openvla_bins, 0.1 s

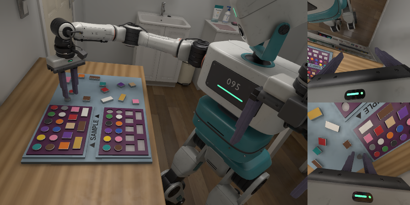R -342 -40 836, -14 80 58, -61 39 -69, 34. L 222 118 408, -15 80 58, 55 55 -62, 128. Base. Camera 562, 15 -80 -58

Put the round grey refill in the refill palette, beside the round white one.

124 128 130 128 128 128 67 128 128 128 128 128 128 255 128 128 128
